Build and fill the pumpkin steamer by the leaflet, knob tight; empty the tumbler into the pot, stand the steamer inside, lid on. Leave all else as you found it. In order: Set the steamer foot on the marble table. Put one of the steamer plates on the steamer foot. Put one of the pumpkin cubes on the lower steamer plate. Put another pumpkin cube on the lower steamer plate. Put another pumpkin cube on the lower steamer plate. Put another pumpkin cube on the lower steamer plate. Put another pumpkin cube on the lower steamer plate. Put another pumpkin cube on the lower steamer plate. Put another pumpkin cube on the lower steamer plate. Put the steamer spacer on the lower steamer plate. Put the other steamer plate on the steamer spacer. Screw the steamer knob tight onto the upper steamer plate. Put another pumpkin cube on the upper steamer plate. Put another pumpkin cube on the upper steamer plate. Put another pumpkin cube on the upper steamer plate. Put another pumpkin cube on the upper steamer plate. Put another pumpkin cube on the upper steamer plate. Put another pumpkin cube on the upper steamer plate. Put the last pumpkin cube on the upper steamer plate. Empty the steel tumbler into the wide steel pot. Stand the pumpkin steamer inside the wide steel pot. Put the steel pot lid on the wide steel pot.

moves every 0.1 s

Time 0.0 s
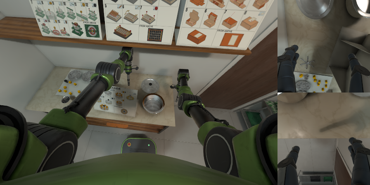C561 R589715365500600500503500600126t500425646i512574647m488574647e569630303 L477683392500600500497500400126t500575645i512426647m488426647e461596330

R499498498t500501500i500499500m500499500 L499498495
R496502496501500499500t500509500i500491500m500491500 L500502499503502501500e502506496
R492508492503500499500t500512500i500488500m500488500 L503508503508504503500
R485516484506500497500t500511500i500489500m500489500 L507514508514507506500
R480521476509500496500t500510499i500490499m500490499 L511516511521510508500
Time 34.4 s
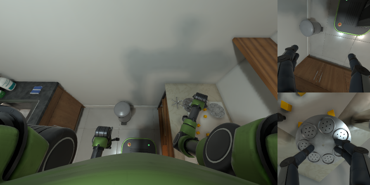C561 R620715340500600501424501435052t500466645i512536647m488535647e561655254 L441717268492596528504528404126t500575645i512426647m488426647e438636187

R443493541501488501500
R448495538501489501500
R458504530501491501500
R469513522501493501500
R481519513
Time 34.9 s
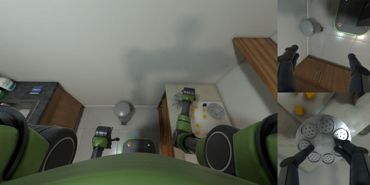C561 R602717353499600501434501425052t500466645i512536647m488535647e560654258 L441717268492596528504528404126t500575645i512426647m488426647e438636187

R490519506
R496514501500499500500
hold
hold
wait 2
R501502499500501500500
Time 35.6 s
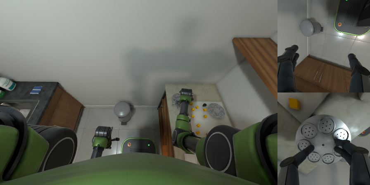C561 R600721354499600501435501424052t500466645i512536647m488535647e560654260 L441717268492596528504528404126t500575645i512426647m488426647e438636187

R501504499
R501506499
R500505499
R500505500
R500504500
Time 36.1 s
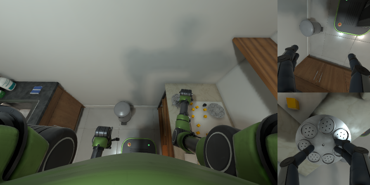C561 R600724354499600501434500425052t500466645i512536647m488535647e560654260 L441717268492596528504528404126t500575645i512426647m488426647e438636187

R500507499
R500511499
R500514499
R499516499
R499517499
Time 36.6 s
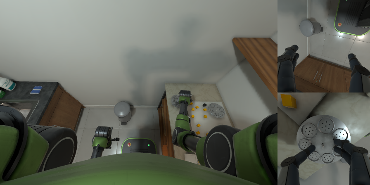C561 R600728354499600501434500425022t500483640i512523644m488522644e560654261 L441717268492596528504528404126t500575645i512426647m488426647e438636187

R499518499t500521492i500480495m500479494
R499516499t500509499i500488498m500488498
R500512499t500501503i500495501m500494501
Rt500497505i500499502m500499503
R500502499t500494506i500502503m500503503
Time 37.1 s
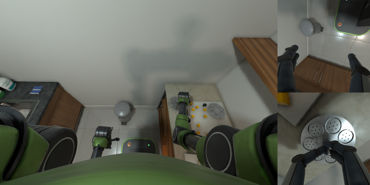C561 R600734354499600501434500425000t500499637i512507642m488505642e561653263 L441717268492596528504528404126t500575645i512426647m488426647e438636187

Rt500482509i500510505m500512505
Rt500480507i500513504m500515504
Rm500513503
Rm500509501
R500497500t500495500i500505500m500506500
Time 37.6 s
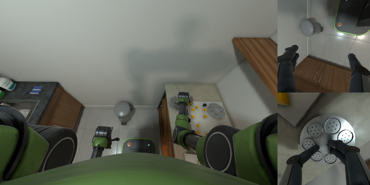C561 R600735354499600501434500425021t500480645i512519646m488519646e561653263 L441717268492596528504528404126t500575645i512426647m488426647e438636187

R500490500t500495501m500503500
R500480500t500495501
R500467499
R502458499t500499500
R506458498500501500500t500501500
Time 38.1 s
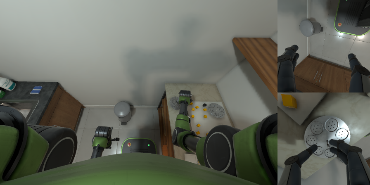C561 R601726354499600501434501425031t500475646i512523646m488523646e560654260 L441717268492596528504528404126t500575645i512426647m488426647e438636187

R515465497499502500500
R528479495499504501500
R542490494498507501500
R554498493498509501500
R561501492498510501500
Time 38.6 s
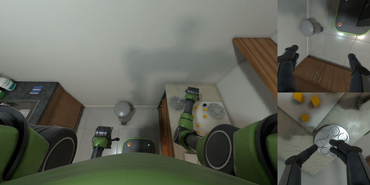C561 R613717353498600500429499429030t500476646i512523646m488523646e564653263 L441717268492596528504528404126t500575645i512426647m488426647e438636187

R561502491498509501500
R555505491499508500500
R542512493499506500500
R529518495499504500500
R516520497
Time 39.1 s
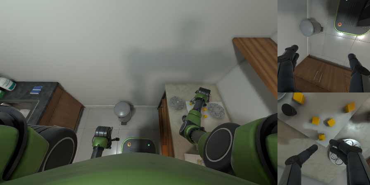C561 R632720350497600498423497437030t500476646i512523646m488523646e573650270 L441717268492596528504528404126t500575645i512426647m488426647e438636187

R507518498
R501512498500501499500
hold
hold
hold
